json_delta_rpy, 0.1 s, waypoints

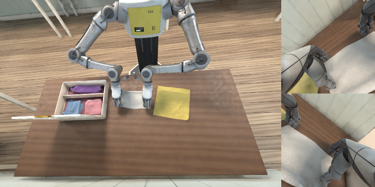R 562 -216 30, 1 0 -100, 100 -6 1, 79, tips 11 4 134, 25 99 136, 7 99 135, -12 100 132. L 578 -25 30, 1 0 -100, -100 6 -1, 81, tips 11 -2 134, 25 -99 135, 7 -99 136, -12 -100 131. Base. Camera 997 13 999, -44 -7 -89, 1 100 -9

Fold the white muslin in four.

{"right": {"position": {"x": -1.1, "y": -0.6, "z": -6.7}, "grip": 0.85, "thumb": {"thumb_x": -1.0, "thumb_y": -6.0, "thumb_z": 0.0}, "index": {"index_x": 0.0, "index_y": 6.0, "index_z": 0.0}, "middle": {"middle_x": 0.0, "middle_y": 6.0, "middle_z": 0.0}, "ring": {"ring_x": 0.0, "ring_y": 5.0, "ring_z": 0.0}}, "left": {"position": {"x": -0.4, "y": 0.5, "z": -6.7}, "rotation": {"roll": 0.0, "pitch": -0.4, "yaw": 0.0}, "grip": 0.85, "thumb": {"thumb_x": -1.0, "thumb_y": 5.0, "thumb_z": 0.0}, "index": {"index_x": 0.0, "index_y": -5.0, "index_z": 0.0}, "middle": {"middle_x": 0.0, "middle_y": -5.0, "middle_z": 0.0}, "ring": {"ring_x": 0.0, "ring_y": -5.0, "ring_z": 0.0}}, "base": {"forward": 0.3, "left": 0.4, "turn_left": 0.0}}
